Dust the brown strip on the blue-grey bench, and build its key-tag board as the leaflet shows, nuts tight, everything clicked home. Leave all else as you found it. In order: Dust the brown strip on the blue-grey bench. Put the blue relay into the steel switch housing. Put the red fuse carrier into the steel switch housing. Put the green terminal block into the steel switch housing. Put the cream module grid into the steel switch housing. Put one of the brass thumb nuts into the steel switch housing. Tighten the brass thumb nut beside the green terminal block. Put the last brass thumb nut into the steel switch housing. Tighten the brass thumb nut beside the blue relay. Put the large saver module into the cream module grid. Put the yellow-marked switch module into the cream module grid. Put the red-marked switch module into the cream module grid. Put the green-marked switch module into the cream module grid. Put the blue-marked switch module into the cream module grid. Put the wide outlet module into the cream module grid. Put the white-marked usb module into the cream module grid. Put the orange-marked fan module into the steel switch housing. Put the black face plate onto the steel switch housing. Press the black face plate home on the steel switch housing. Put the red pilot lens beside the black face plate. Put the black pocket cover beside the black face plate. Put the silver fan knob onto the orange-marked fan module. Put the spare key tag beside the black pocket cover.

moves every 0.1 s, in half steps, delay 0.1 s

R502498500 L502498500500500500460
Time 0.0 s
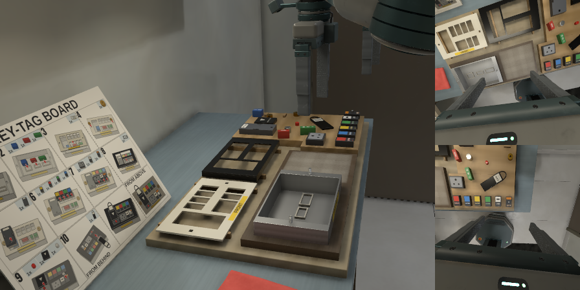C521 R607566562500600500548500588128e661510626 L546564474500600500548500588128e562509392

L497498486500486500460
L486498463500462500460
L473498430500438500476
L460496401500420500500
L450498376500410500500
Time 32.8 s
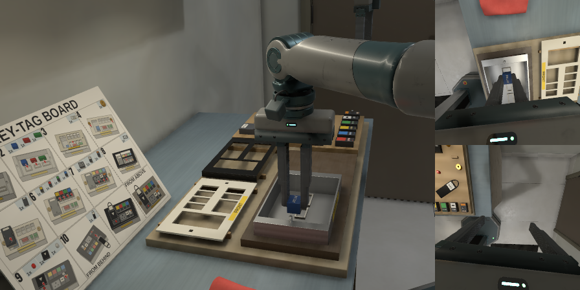C521 R618562614500600500548500588128e691515653 L527597426500600501407500536022e575527355

L502538500
hold
hold
L502500500
hold
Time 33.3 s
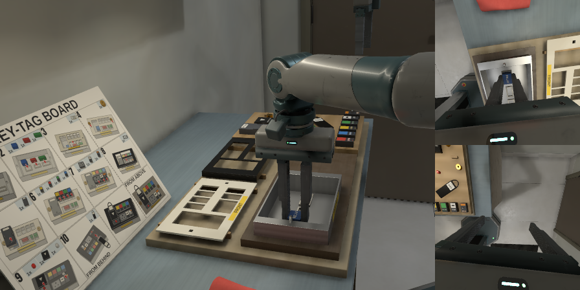C521 R618562614500600500548500588128e691515653 L527603426500600500407500536022e575528355

hold
hold
hold
L502498502
L502498504
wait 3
L504498500
L506500499
L506506499
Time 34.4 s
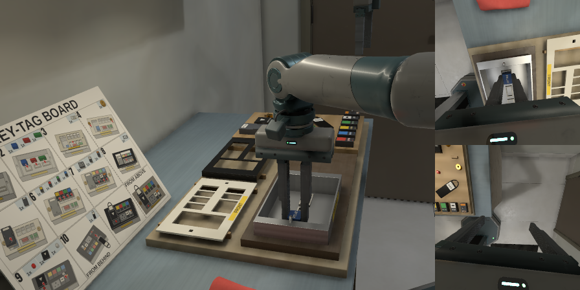C521 R618562614500600500548500588128e691515653 L527603426500600500407500536022e575528355

L504508500
L502508500
hold
hold
hold
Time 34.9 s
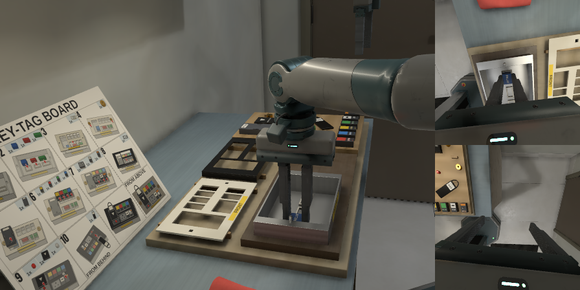C521 R618562614500600500548500588128e691515653 L528605426500600500407500536022e575528355

hold
L502508500
L502518500
L502520500
L502518500
L502508500
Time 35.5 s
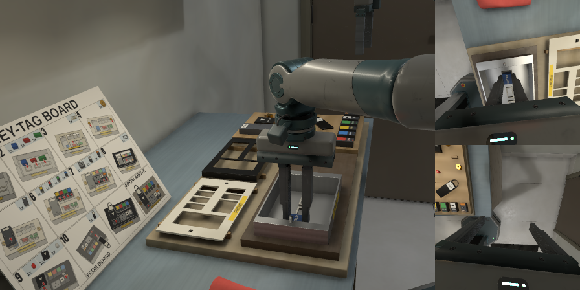C521 R619562615500600500548500588128e691515653 L528606426500600500407500536022e575529355

L502500500500502500500
L502498500
hold
hold
hold
hold
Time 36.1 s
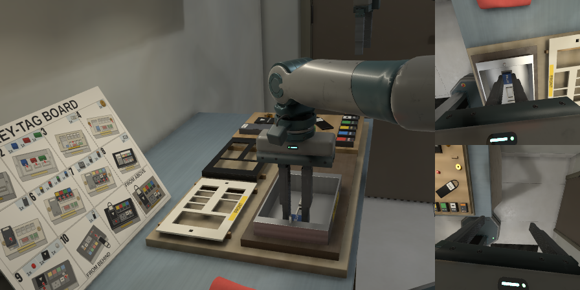C521 R618562614500600500548500588128e691515653 L528606426500600500407500536022e575529355

L502498500500500500510
L502498500500500500508
hold
hold
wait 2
L502464500
